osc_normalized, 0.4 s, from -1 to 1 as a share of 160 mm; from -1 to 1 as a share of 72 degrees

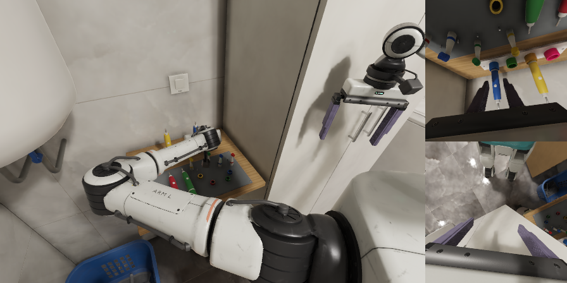R 440 7 270, 0 0 -100, 0 100 0, 128. L 554 505 96, 71 36 -61, -46 89 -1, 41. Base. Camera -83 301 631, 75 16 -64, 21 -98 0

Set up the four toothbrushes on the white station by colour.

[0.000, 0.000, 0.000, 0.000, 0.000, 0.000, -1.00, -0.246, -0.042, 0.091, -0.110, 0.181, 0.016, 0.36, 0.000, 0.000, 0.000]
